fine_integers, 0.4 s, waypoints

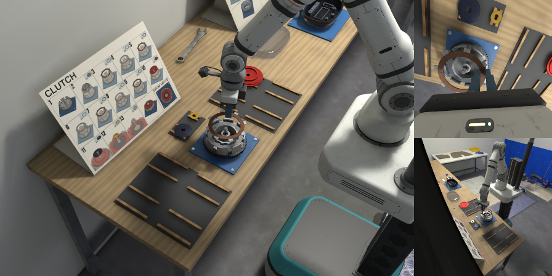R 494 191 109, 1 0 -100, 39 -92 0, 12. Base. Camera 42 1013 1118, 34 -53 -77, -83 -56 2
49360,19140,10938,30773,6248,94,1171,0,0,0

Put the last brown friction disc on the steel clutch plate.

49344,19173,8420,30779,6249,84,28,-13,0,-1
